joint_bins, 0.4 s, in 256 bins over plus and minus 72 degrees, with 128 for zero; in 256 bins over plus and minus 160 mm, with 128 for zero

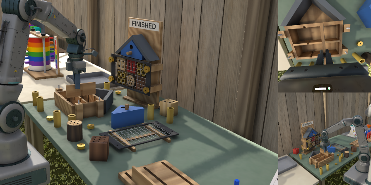R joints -19 10 8 110 -2 59 33, 443 189 131, 0 0 -100, -9 -100 0, 7. Torso joints 361. Base. Camera -269 -1219 597, 58 76 -30, 80 -60 3

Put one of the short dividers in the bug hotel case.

128 129 128 129 129 127 128 0 128 128 128 128
